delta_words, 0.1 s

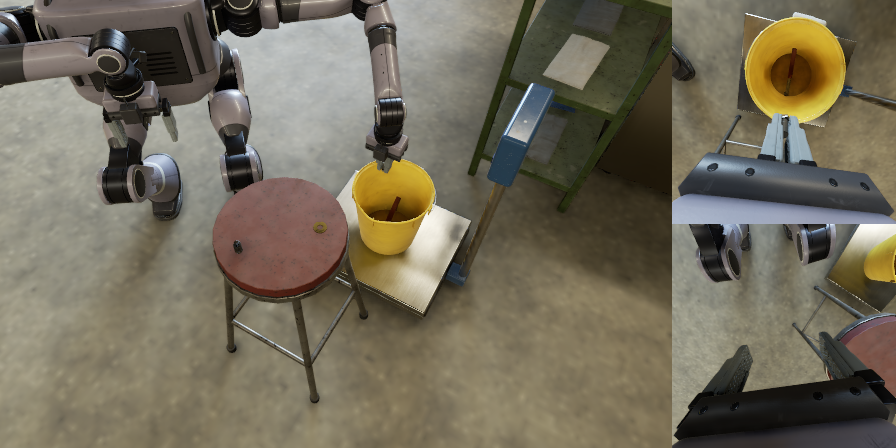R -399 759 737, 0 100 0, 99 0 14, 94. L 120 1007 866, 2 100 10, 88 3 -48, 10. Camera 1469, -1 83 56, 100 1 0

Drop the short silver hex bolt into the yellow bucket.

R right 0 L right 20 down 44 away 24 tipaway 1 close 10
